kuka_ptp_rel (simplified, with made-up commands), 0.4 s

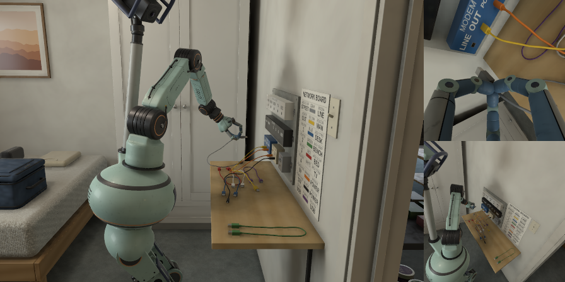R joints -49 40 95 -78 44 -59, 514 378 959, 70 -13 -70, -69 13 -72, 0, tips 0 -9 131, 7 2 133, -8 1 133. Torso joints 285. Base. Camera -144 -1226 1344, 29 93 -23, 96 -30 1

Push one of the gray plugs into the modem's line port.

PTP_REL {A1 6.13, A2 9.73, A3 -17.02, A4 15.22, A5 0.25, A6 -15.48}
GRIP(3.1)
